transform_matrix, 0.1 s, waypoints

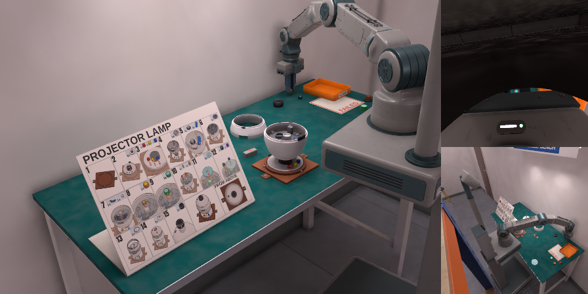R 660 -343 30, 0 0 -100, -17 -99 0, 15. Base. Camera -411 1208 790, 61 -63 -48, -74 -67 -5
matrix: 0.986 -0.169 -0.005 0.660 -0.169 -0.986 -0.002 -0.343 -0.005 0.003 -1.000 0.030; gripper: 0.015
base: 0.000 0.000 0.000

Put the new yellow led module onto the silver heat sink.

matrix: 0.986 -0.169 -0.006 0.652 -0.169 -0.986 -0.001 -0.332 -0.005 0.002 -1.000 0.043; gripper: 0.000
